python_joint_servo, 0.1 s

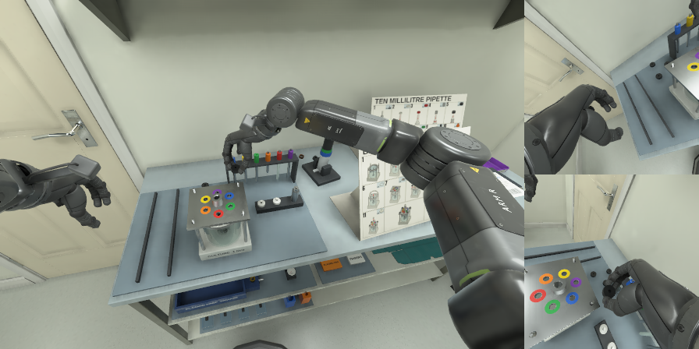R joints 88 35 -81 89 -90 57 -161, 533 -45 1020, -16 19 -97, 77 63 0, 20, tips 15 30 124, 23 65 125, 6 65 125, -10 43 56, -22 42 51. L joints 76 65 -58 131 63 -93 64, 416 254 1055, 0 0 -100, -100 -8 0, 40, tips 15 -19 125, 24 -74 126, 6 -75 126, -10 -40 66, -21 -39 59. Torso joints 307. Base. Head -13 41. Camera 90 -17 1403, 71 -16 -68, -22 -98 1
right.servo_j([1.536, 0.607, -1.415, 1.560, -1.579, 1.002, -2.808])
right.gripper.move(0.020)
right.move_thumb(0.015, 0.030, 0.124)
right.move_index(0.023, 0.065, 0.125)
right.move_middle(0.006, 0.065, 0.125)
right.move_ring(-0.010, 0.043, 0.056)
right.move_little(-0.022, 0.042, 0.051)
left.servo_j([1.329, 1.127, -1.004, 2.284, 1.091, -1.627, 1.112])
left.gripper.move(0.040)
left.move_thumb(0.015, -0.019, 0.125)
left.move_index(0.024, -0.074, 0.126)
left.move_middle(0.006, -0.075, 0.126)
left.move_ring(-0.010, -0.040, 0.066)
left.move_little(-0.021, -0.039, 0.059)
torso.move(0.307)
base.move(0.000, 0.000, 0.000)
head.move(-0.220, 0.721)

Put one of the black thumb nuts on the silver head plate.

right.servo_j([1.543, 0.696, -1.414, 1.777, -1.611, 1.010, -2.701])
right.gripper.move(0.005)
right.move_thumb(0.017, 0.040, 0.121)
right.move_index(0.023, 0.060, 0.124)
right.move_middle(0.006, 0.062, 0.124)
right.move_little(-0.021, 0.041, 0.051)
left.servo_j([1.356, 1.133, -1.031, 2.284, 1.098, -1.618, 1.117])
left.gripper.move(0.041)
left.move_index(0.024, -0.075, 0.126)
head.move(-0.217, 0.721)
